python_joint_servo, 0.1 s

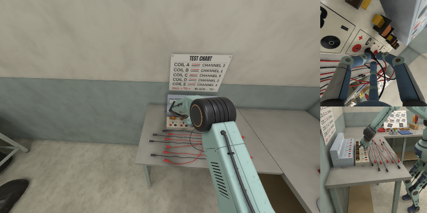R joints -14 49 79 -56 64 128, 593 -35 66, 13 -72 -68, 13 -67 73, 15, tips 0 -15 147, 14 7 147, -14 8 147. Torso joints 282. Base. Camera 56 215 691, 75 5 -66, 6 -100 0
arm.servo_j([-0.244, 0.850, 1.383, -0.984, 1.120, 2.239])
arm.gripper.move(0.015)
arm.move_thumb(0.000, -0.015, 0.147)
arm.move_index(0.014, 0.007, 0.147)
arm.move_middle(-0.014, 0.008, 0.147)
torso.move(0.282)
base.move(0.000, 0.000, 0.000)

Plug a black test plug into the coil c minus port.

arm.servo_j([-0.248, 0.844, 1.382, -0.980, 1.126, 2.236])
arm.move_thumb(0.000, -0.015, 0.146)
arm.move_middle(-0.013, 0.007, 0.146)
